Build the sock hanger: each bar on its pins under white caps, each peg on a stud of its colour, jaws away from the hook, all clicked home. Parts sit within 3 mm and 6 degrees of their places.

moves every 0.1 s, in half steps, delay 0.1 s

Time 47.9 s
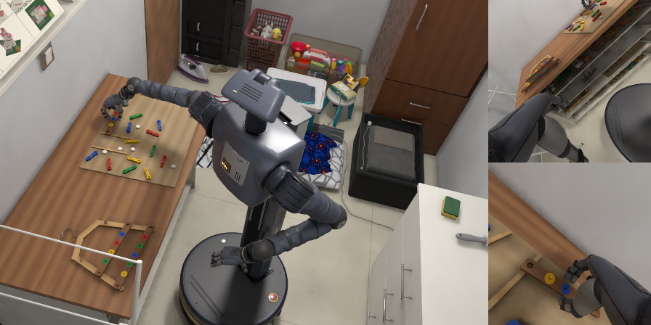C548 R393898658500600496400500509029t515525625i524569625m506569625r490540566l478539559e489837631 L533896476500600500594500466096t515512623i521394624m504394625r487393622l472396602e622847503

R500508500t500505500i500496500m500495500
Rt500505500i500496500m500495500
Rt500500499i500496500m500501500
Rt500503499i500499500m500499499
Rt501509497i499498499m500496498r500500499l501500499
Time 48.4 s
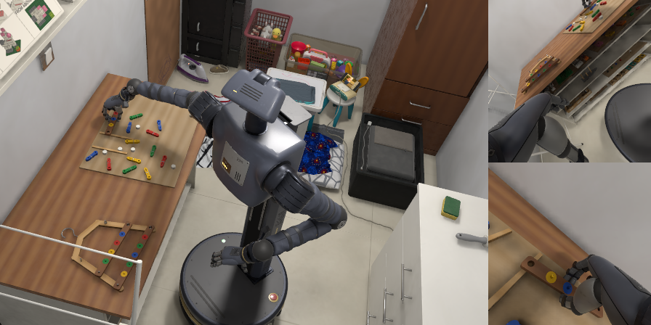C548 R392899658500600496400500509024t515527624i524565626m506566625r490540566l478539559e489837631 L533896476500600500594500466096t515512623i521394624m504394625r487393622l472396602e622847503

R502498501t501515496i499495498m500493498r500500497l501500497
R500486500t501516496i499494498
R499470496500498500500t501514497m499493498r500500497
R501448485500492500500r500500497l501500498e516478516
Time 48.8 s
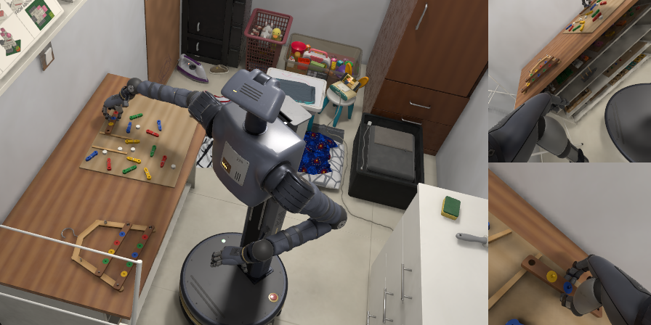C548 R393896658500600496400500508021t515529624i524566625m507566625r490540563l479539556e490836632 L533896476500600500594500466096t515512623i521394624m504394625r487393622l472396602e622848503

R502434471499486502500i499493498m499492497l501501498e521474520
R502448439501470503500r500500497l500500498
R504472410502454501500r500500497l500500498
R504490398500448500500
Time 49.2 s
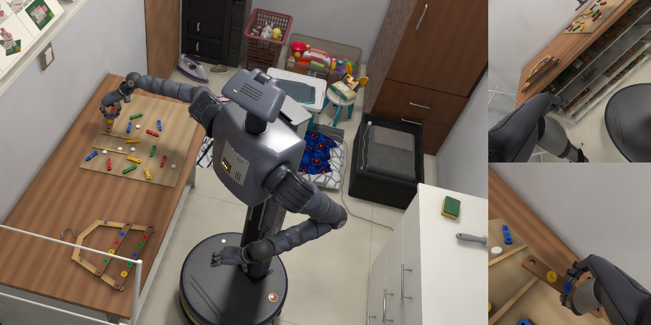C548 R394885643500600497402499481021t515529624i524565625m506565625r490540559l479540554e494833634 L533896476500600500594500466096t515512623i521394624m504394625r487393622l472396602e622847503

R505498394499446502500t501514496r500501498l500501498
R506502392499446502500
R505502394499446502500
R505500394499446502500r500501499l500501499
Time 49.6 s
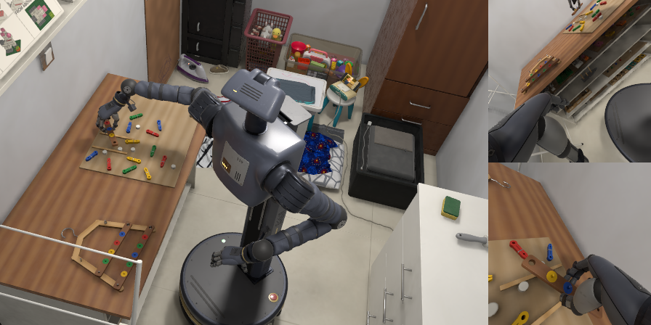C548 R395886623500600497415498448021t515529624i524565625m506565625r490541558l479541552e493834633 L533896476500600500594500466096t515512623i521394624m504394625r487393622l472396602e622847503

R505500394499446502500
R503500393501446503500
R503500393502446501500r499501499
R505500394500446500500
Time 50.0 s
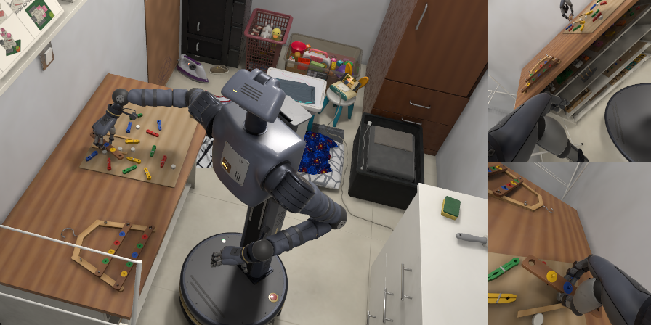C548 R396886599500600498443498418021t515529624i524565625m506565625r490541557l478541551e485834632 L533896476500600500594500466096t515512623i521394624m504394625r487393622l472396602e622847503

R507498394499446502500
R505498394499446502500
R505500394500446500500
R505500394500448500500
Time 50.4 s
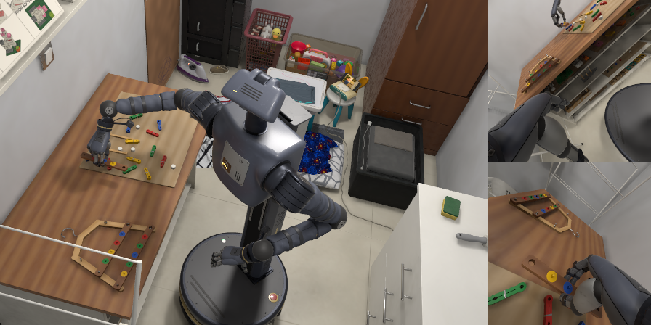C548 R398886576500600498481498402021t515529624i524565625m506565625r490542556l478541551e472833629 L533896476500600500594500466096t515512623i521394624m504394625r487393622l472396602e622847503

R505500394500448500500
R505498394500446500500
R505498396499446502500
R505500396499448502500
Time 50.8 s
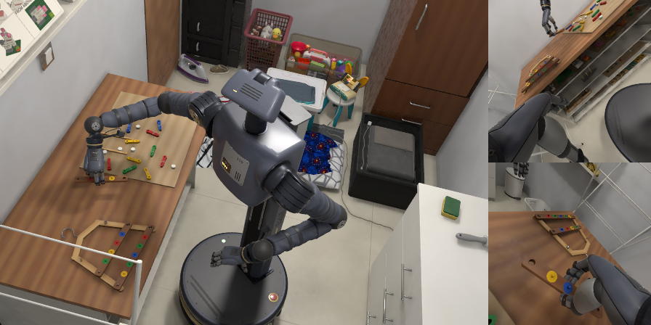C548 R400886550500600499527499404021t515529624i524565625m506565625r490542556l478541551e456833618 L533896476500600500594500466096t515512623i521394624m504394625r487393622l472396602e622847503

R505500394500448500500
R505500394498448499500
R506500392498446499500
R506500392500446500500
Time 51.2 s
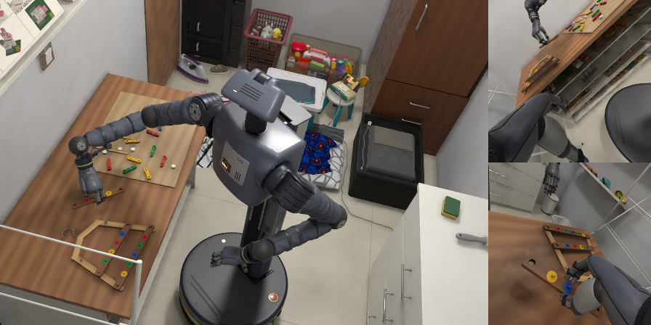C548 R401886529501600499560499420021t515529624i524565625m506565625r490542556l478541551e443838597 L533896476500600500594500466096t515512623i521394624m504394625r487393622l472396602e622847503

R503498393499448502500
R503498393499448502500
R505500394500448500500
R506504403500452500500
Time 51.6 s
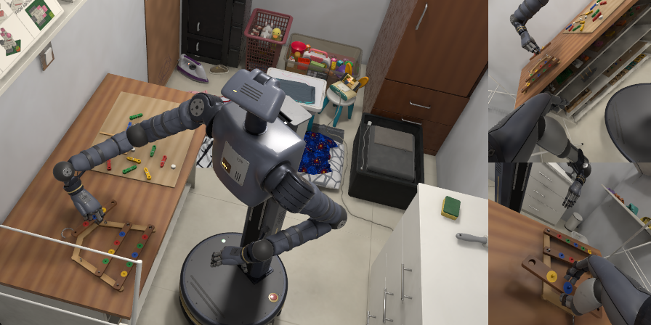C548 R402886506501600500587499450021t515529624i524565625m506565625r490542556l478541551e434837569 L533896476500600500594500466096t515512623i521394624m504394625r487393622l472396602e622847503

R506512417499458502500
R503520450499474502500
R502522482499490502500
R501514498t500514496r500501499
